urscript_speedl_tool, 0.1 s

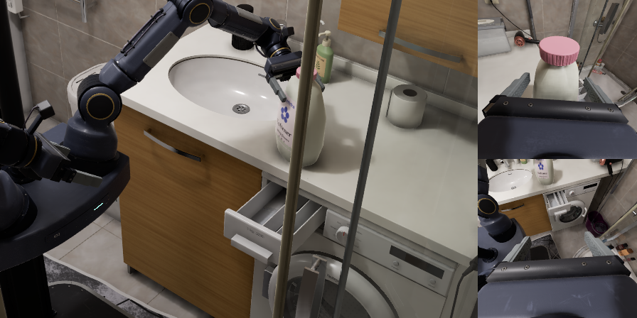R -272 868 1111, 58 64 50, 66 0 -75, 109. L 219 1016 1662, 43 35 -83, -89 2 -45, 110. Camera 1219, 3 60 80, 100 -5 0

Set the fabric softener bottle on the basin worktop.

speedl(in_tool([0.000, 0.000, 0.000, 0.00, 0.00, 0.00]), a=5) # right
rq_move(3) # right
speedl(in_tool([0.007, 0.001, -0.132, 0.00, 0.00, 0.00]), a=5) # left
rq_move(0) # left
